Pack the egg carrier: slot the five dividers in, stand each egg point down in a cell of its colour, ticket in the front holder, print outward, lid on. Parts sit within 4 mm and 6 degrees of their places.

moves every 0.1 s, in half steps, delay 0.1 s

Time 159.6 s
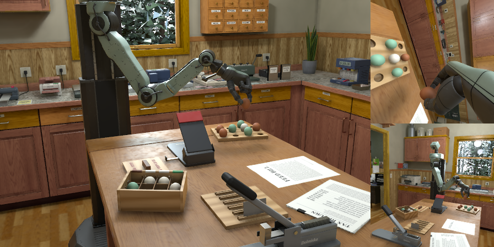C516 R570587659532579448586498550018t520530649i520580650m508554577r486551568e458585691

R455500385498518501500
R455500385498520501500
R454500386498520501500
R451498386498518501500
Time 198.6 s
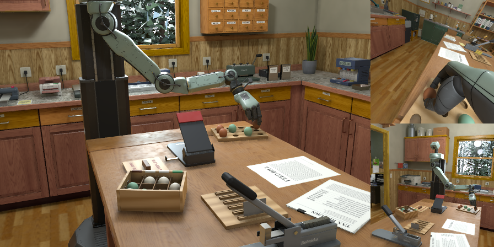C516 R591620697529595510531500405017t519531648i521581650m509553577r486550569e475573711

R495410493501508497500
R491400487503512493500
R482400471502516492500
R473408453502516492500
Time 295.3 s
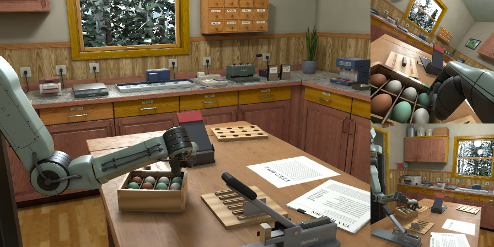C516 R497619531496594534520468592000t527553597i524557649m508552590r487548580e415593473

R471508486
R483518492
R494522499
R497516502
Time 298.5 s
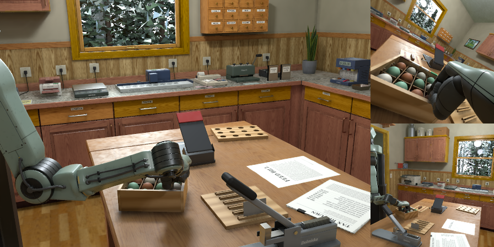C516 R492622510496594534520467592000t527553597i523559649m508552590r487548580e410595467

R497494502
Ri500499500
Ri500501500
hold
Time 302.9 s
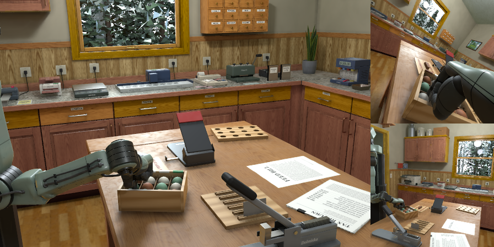C516 R463622513496594534520468592000t527553597i523557649m508552590r487548580e382600469

Ri500501500
hold
R501498502
R503490512
R506482527
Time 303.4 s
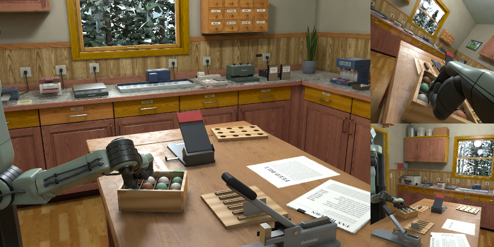C516 R464621514496594534520468592000t527552597i524557649m508552590r487548580e382600469

R510486546
R513494561
R511504555
R509510538
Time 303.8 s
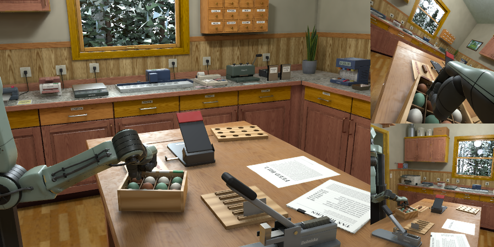C516 R466618524495594534520468593000t527552597i524557649m508552590r487548580e385600469

R505518518
R502520506
R495514503
R493504505
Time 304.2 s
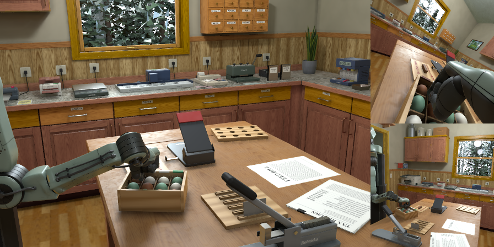C516 R467622528495594534520468592000t527552597i524557649m508552590r487548580e386600470

R492500506
R492500506i499502501
R492500506
R493502505
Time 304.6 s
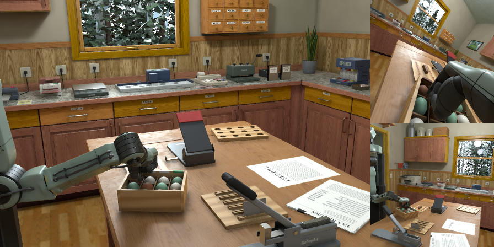C516 R465622529496594534521467592000t527553597i523558649m508552590r487548580e384600470

R495502503
Ri500499500
R502498499
R502494496i500498499
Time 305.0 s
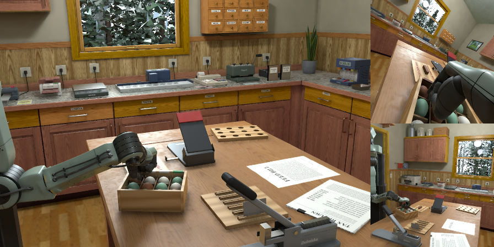C516 R465622530496594534520467592000t527553597i523559650m508552590r487548580e384600470

R503494498
hold
Ri500502501
hold
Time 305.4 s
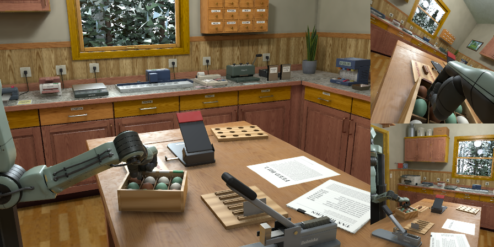C516 R465621530496594534520468592000t527552597i523556649m508552590r487548580e384600470

R500494500i500501501
R500472500
R502446499497502499500
R516428499492510498500
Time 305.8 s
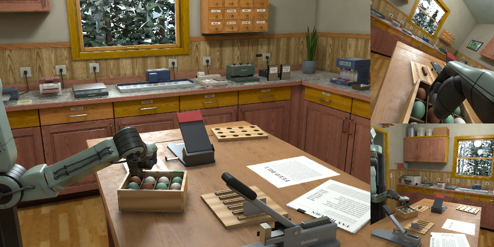C516 R465617530496594534521468592000t527553597i523557649m508552590r487548580e385600470

R533424499484516499500i500499500
R558438499480518499500i499500500
R579458499481520501500
R593478497481522501500
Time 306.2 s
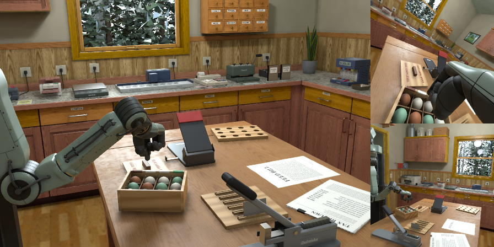C516 R475603529500597522532479592000t527553597i523558649m508552590r487548580e396599472

R597490497479522502500i500501500
R597498497479520502500
R594506496481520501500
R575514497483518500500
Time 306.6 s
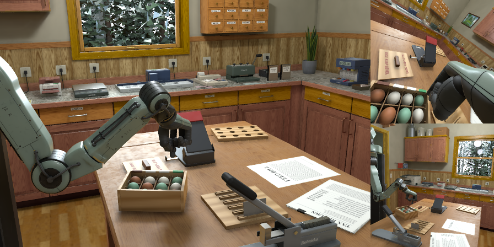C516 R496601527500600508546493588000t527552597i523557649m508552590r487548580e414593477

R554520497487514499500
R528514498
R507506500499502498500
hold
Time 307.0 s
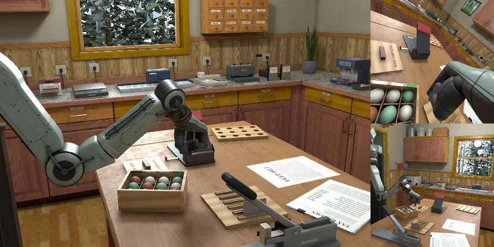C516 R506604527500600500554500584000t527552597i523557649m508552590r487548580e422589480

hold
hold
hold
hold
R499502498
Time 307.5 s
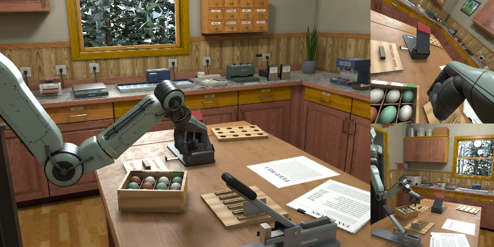C516 R506604527500600500554500584000t527552597i523557649m508552590r487548580e422590480

hold
hold
hold
R462500504503498501500
R420500511504494502500
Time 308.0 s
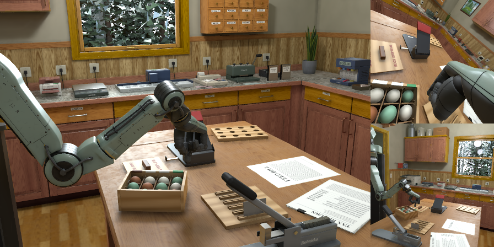C516 R505604527500600501553499584000t527552597i523557649m508552590r487548580e419591480

R397498512507494503500
R391498511508494504500
R393504513508492504500
R394508515508492504500
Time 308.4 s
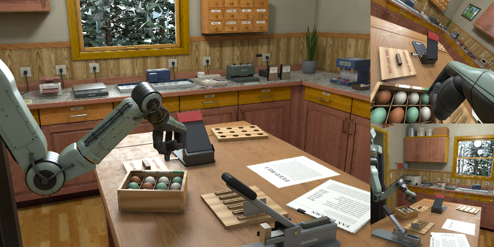C516 R486604529499600505550496586000t527552597i523557649m508552590r487548580e407596478

R395520514508492504500
R401532512508494504500
R430542507506494505500
R463546503505496504500
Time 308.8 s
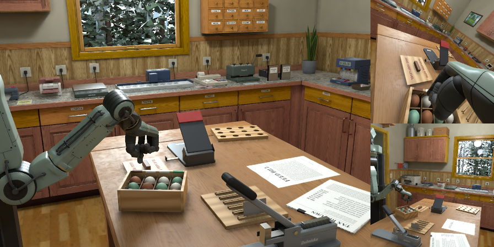C516 R463608532497599510546492589000t527552597i523557649m508552590r487548580e388600473

R487532502
R498512501501498502500
hold
hold
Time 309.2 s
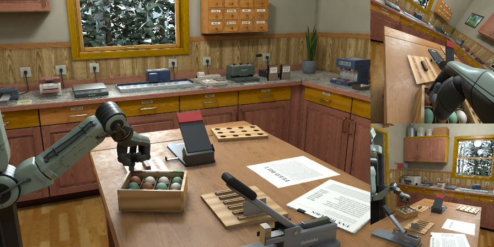C516 R458615533495599512544491590000t527552597i523557649m508552590r487548580e381601470

hold
hold
R500498500
hold
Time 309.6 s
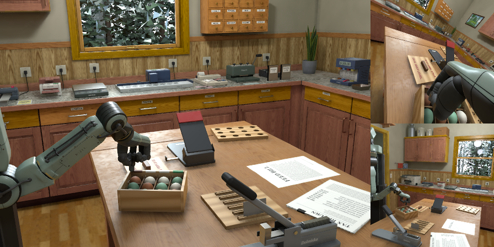C516 R458615533494599512544491590000t527552597i523557649m508552590r487548580e381601470

hold
hold
R500510500
R500522500500502500500
R499526498
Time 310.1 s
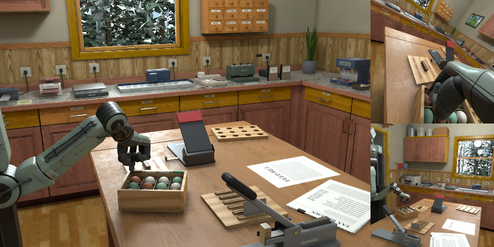C516 R458615533494599512544491590000t527552597i523557649m508552590r487548580e381601470

R499524498
R502514499
R507504500
R510500500
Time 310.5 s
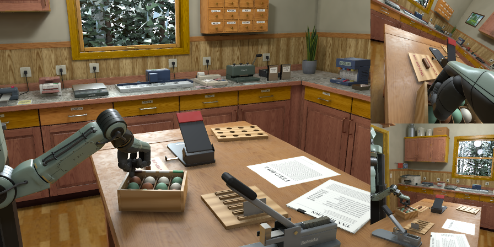C516 R458620533494599513544491589000t527552597i523556649m508552590r487548580e379601469

R507502500i499503501
R507502500
hold
R503502501
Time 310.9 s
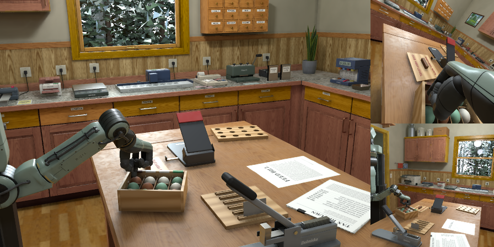C516 R460620533495599513544491589000t527553597i523558649m508552590r487548580e380601470

R503500501
R500496500
R499490498
Ri500499500
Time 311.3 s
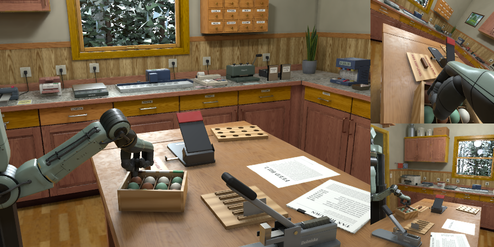C516 R461620533495599512544491589000t527553597i523559649m508552590r487548580e381601470

R500496500
hold
hold
R501470502
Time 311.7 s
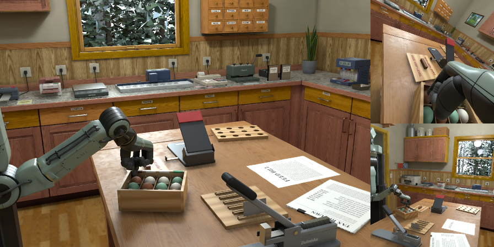C516 R460619533495599512544491589000t527553597i523558649m508552590r487548580e381601470

R507440500497500499500
R530428499494500499500
R554434497493500497500
R577450496493500497500
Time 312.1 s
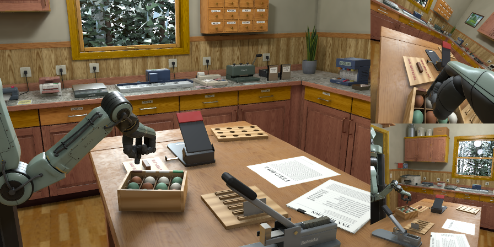C516 R465606532496599510544493589000t527553597i523558649m508552590r487548580e389600473

R590470494493500497500
R595486493493500497500
R596496495493500497500
R596502495493500497500
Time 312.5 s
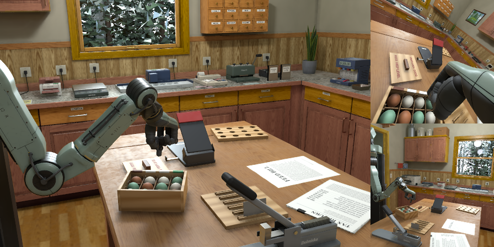C516 R487601531497600504544497590000t527553597i523558649m508552590r487548580e412594479

R593506494494500495500
R577514496494502495500
R554520494
R527514496498500497500
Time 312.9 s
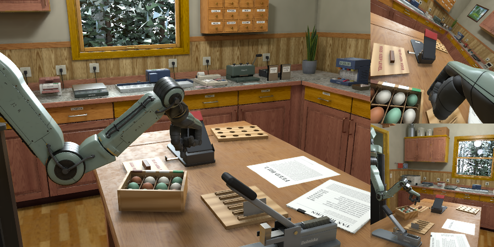C516 R503603530499600500544500590000t527553597i523558649m508552590r487548580e422589481

hold
hold
hold
hold
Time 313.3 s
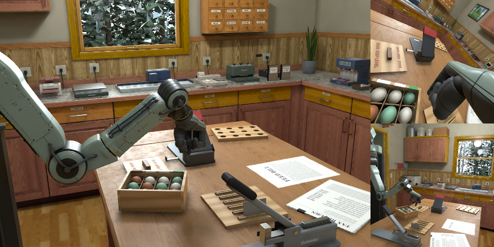C516 R505604530500600500544500590000t527553597i523558649m508552590r487548580e424588481

hold
R500500500t500500502i500503501
Rt499498520i499518504m500501513
Rt496478545i501543505m499513537
Rt494451548i505551502m499546555
Rt494439530i506542498m501569544
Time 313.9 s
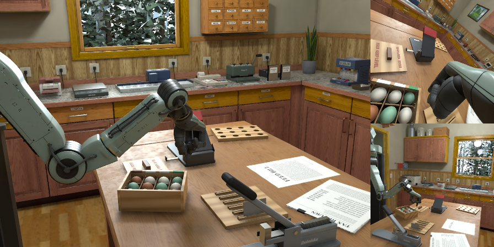C516 R505604530500600500544500590000t526550619i522577653m507553606r487548580e424588481

Rt496454508i506522497m502559521
Rt499479498i504515496m501528504
Rt499492498m500510499
Rt500497499m500504500
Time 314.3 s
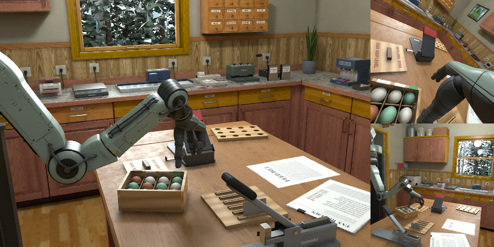C516 R505604530500600500544500590112t520490648i529619651m508622650r487548580e424588481

hold
hold
hold
hold
R525500476498488497500t500508501i500494501m500496500
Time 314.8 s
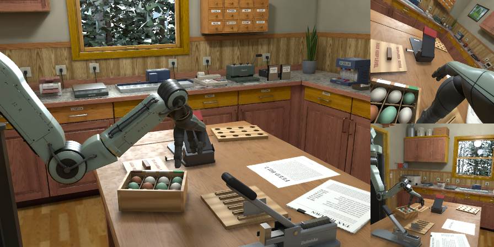C516 R505604530500600500544500590115t520487647i531625649m508626650r487548580e424588481

R552500452495476493500t500512501i500490501m500493500
R565500439494470492500t500513501i500488501m500490500
R565500436494468492500t500512500i500489500m500490500
R564500437493466490500t500511500i500490500m500489500
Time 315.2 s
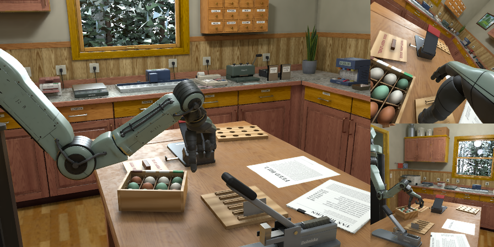C516 R516604519505600497527502596096t520500649i530613650m508617650r487548580e432584479

R564498437495468489500t499511500i500490500m500489500
R564500437495468489500t500511500i500490500m500489500
R565502436495468489500t500511500i500489500m500489500
R565506436495468489500t500510500i500489500m500489500
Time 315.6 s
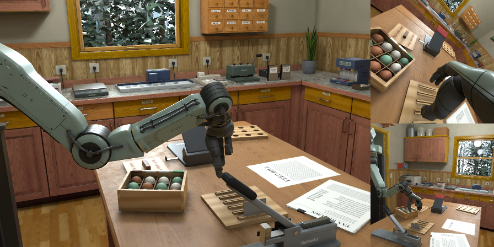C516 R531604505514599496502504600069t520513649i530600650m508603650r487548580e445575473

R564508437497468488500t500509500i500489500m500489500
R555514445498472489500t500509500i500489500m500489500
R548522450498474489500t500509500i500489500m500489500
R539528458499476491500t500509500i500489500m500489500
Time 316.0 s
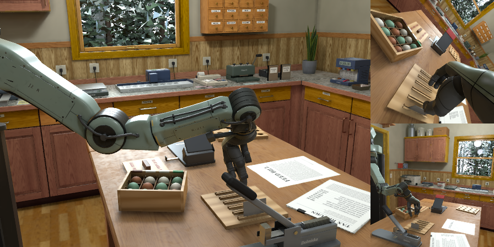C516 R544607493522598498480507598044t520525649i530586650m508589650r487548580e457562467

R527536472499480491500t500509500i500489500m500489500
R514534485500484493500t500510500i500493500m500489500
R505518494t500503500i500495500m500494500
Rt500503500m500495500
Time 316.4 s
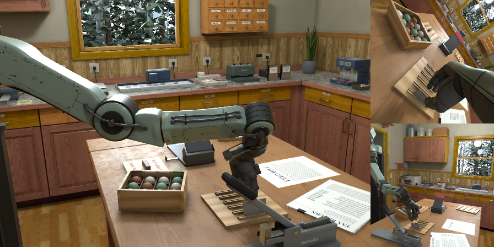C516 R550614487527596501466508594020t520536649i530574650m508576650r487548580e463553464

Rt500501499i500498499m500498499
Rt501507498i500496498m500496498r500500498
Rt500502500i500500499m501500500r500501500
R500500500500502500500t500502500i500499500m500499500
